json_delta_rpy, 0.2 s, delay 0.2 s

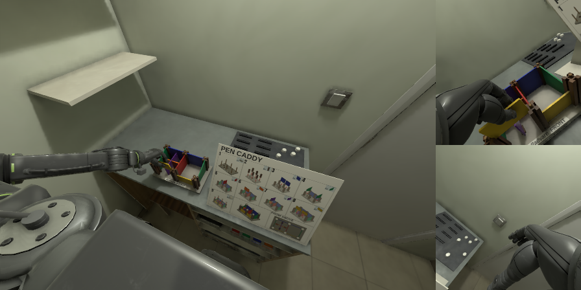R 525 -265 567, 0 0 -100, 100 0 0, 81, tips 13 -10 103, 18 89 104, 3 90 105, -11 90 102, -24 88 86. L 362 391 139, 13 -20 -97, -99 1 -13, 0, tips 13 -34 105, 20 -46 105, 4 -46 105, -9 -36 47, -18 -35 43. Base. Head 23 49. Camera 124 31 679, 61 26 -75, 39 -92 0

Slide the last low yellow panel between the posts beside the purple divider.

{"left": {"position": {"x": 0.6, "y": 0.2, "z": -8.4}, "rotation": {"roll": 0.9, "pitch": 0.1, "yaw": -0.3}}}
